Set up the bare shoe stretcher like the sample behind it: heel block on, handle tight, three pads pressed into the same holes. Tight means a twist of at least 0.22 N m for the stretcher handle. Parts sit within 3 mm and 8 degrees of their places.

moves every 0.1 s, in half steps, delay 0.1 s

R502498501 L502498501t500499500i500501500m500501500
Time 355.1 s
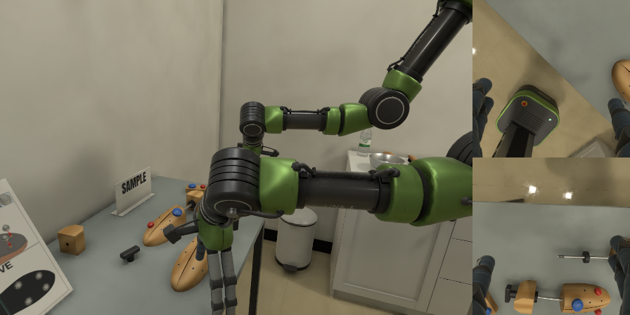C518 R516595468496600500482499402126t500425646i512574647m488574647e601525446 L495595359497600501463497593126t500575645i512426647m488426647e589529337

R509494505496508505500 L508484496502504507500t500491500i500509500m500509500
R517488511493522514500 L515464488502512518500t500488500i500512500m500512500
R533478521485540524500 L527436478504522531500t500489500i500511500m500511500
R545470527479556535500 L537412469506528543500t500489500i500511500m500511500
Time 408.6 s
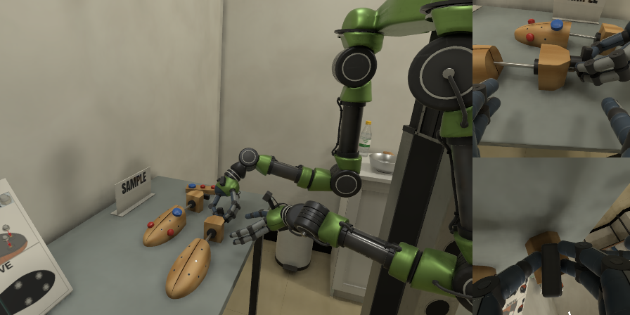C518 R496624467491558419591471469014t500484645i512515646m488515646e601595489 L513620446416547527531500595117t500567646i512433647m488434647e620589358

R512516532
R508526520
R504526508
R502518501
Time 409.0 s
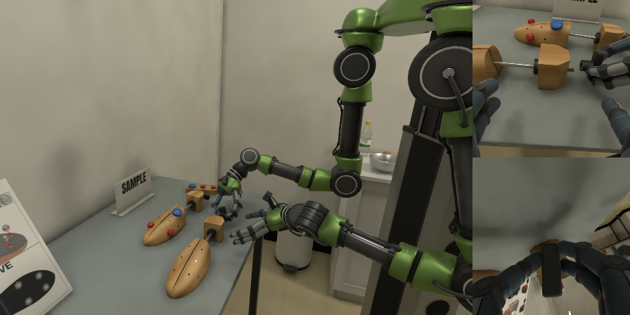C518 R498627472491558419591471469014t500484645i512515646m488515646e602595488 L513620446416547527531500595117t500567646i512433647m488434647e620589358

hold
R503502499502500501500
hold
hold
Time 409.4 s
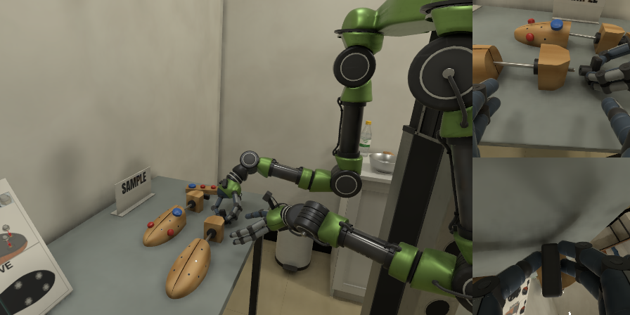C518 R498629472491558419591471469014t500484645i512515646m488515646e602595488 L513620446416547527531500595117t500567646i512433647m488434647e620589358

R498500495499500502500
R495500492499500504500
R494500487
R495500485
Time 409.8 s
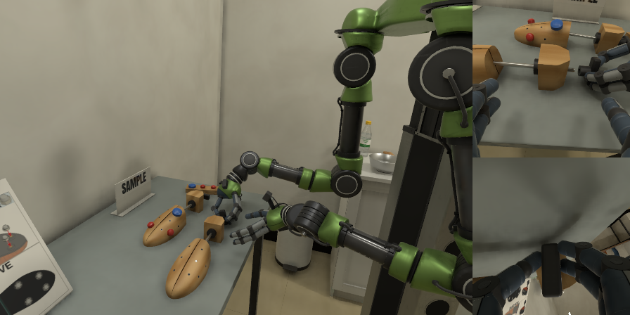C518 R498629471491558419591471469014t500484645i512515646m488515646e602595488 L513620446416547527531500595117t500567646i512433647m488434647e620589358

R495500483
R497500484
R498498489t500516493
hold
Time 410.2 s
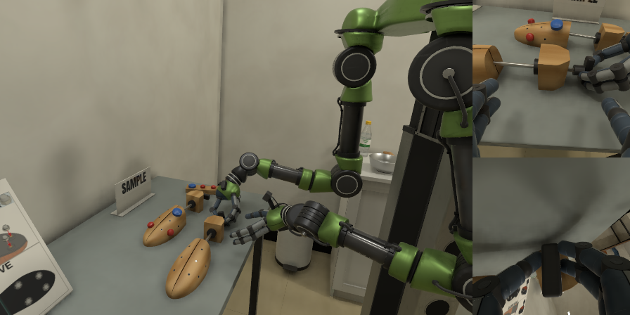C518 R497629469491558419591472469014t500484645i512515646m488515646e602595488 L513620446416547527531500595117t500567646i512433647m488434647e620589358

R501498498
hold
hold
L480490491499500497500
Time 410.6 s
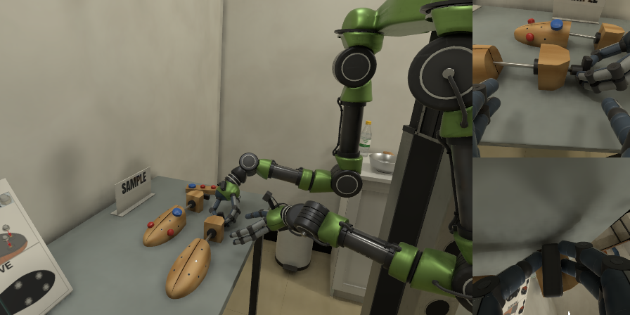C518 R497629468490558419591472469014t500484645i512516646m488515646e602595488 L513620446416547527531500595117t500567646i512433647m488434647e620589358

L454480479498500495500
L429470468496500492500
L414466462495498490500
L407462458493498489500
